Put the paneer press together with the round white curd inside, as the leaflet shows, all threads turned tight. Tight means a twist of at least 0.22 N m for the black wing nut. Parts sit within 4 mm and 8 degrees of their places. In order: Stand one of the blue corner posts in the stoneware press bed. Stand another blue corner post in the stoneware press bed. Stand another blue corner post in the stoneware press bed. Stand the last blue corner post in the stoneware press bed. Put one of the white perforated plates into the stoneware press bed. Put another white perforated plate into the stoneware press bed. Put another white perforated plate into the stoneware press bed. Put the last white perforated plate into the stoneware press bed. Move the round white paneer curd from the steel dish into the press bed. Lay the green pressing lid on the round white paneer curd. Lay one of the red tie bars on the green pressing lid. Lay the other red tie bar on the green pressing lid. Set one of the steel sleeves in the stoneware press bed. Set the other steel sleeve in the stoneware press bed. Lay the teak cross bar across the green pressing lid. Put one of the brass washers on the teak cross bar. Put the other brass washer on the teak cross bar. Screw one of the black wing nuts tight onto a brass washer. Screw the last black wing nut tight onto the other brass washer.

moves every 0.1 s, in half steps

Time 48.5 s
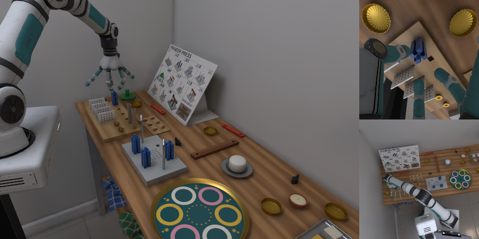C529 R423618541500600499551499414051t500466646i613463629m519527646r481527647l388463630e403510451

hold
R499498497
hold
R501500498t500501500m499499500r501499500l499500499
R499514497t500505500m497496500r503496500
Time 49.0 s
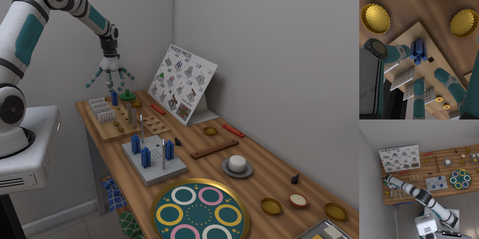C529 R423618541500600500551500414051t500466646i613463629m519527646r481527647l388463630e403510451

R499528497
R499530497t500504500m497496500r503496500
R499526497t500505500m497496500r503496500
R499518497m497496500r503496500
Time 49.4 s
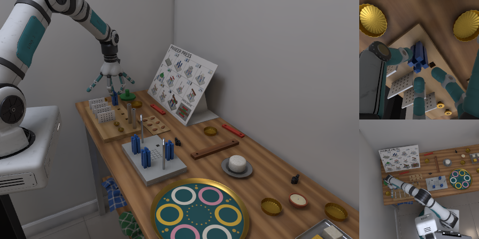C529 R423625541500600500551500414039t500472646i613463629m516522647r484522647l389464631e404513453

R499514497t500504500m497496500r503496500
R499510497t500505500m497496500r503496500
R499508497m497496500r503496500
R501504498t500505500m497496500r503496500
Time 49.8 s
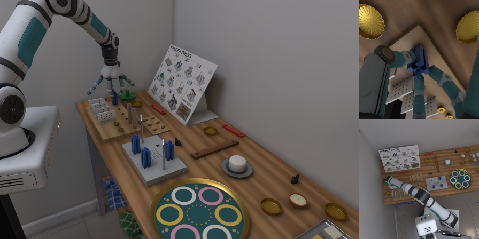C529 R423627541500600500551500414030t500477646i613463629m513518647r487518647l389464631e404514454

Rt500505500m497496500r503496500
Rt500499500r501499500
Rt500504497i499500501m498496497r503496497l499500499
Rt500509495i495502504m495493495r505492495l501501501
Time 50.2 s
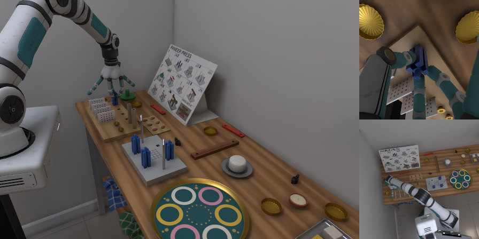C529 R423628541500600500551500414025t500478647i613463629m511516647r488516647l389464631e404514454

Rt500514493i494502505m494491494r506491494l505502504
R499494497i494502505l506502505
R499480497i494502505l506501504
R502462494i494502505r504491495l503501502
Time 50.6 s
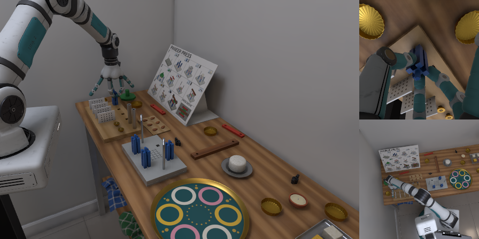C529 R423627541500600500551500414021t500480646i606466635m510515646r490515646l398467639e404513454

R522446476i494502504m496491495
R548440452i494502504l499500499
R575454433i494502504m496490495
R589476421i493502504l497499498
